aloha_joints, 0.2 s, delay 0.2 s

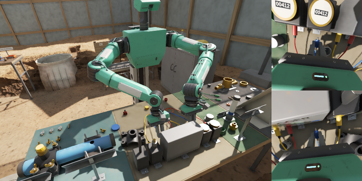R joints 84 33 -102 79 -107 62 -127, 737 -201 55, 31 1 -95, 1 -100 0, 14. L joints 86 8 -107 64 83 -66 60, 734 6 56, 22 1 -98, 0 -100 -1, 14. Torso joints 666. Base. Camera 1183 -464 642, -82 26 -51, 33 94 -6
[1.507, 0.137, -1.872, 1.115, 1.442, -1.152, 1.047, 0.12, 1.464, 0.572, -1.787, 1.387, -1.869, 1.079, -2.221, 0.12, 0.666, 0.000, 0.000, 0.000]

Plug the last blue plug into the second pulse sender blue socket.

[1.501, 0.132, -1.862, 1.086, 1.457, -1.159, 1.026, 0.00, 1.464, 0.565, -1.781, 1.361, -1.848, 1.083, -2.247, 0.00, 0.666, 0.000, 0.000, 0.000]
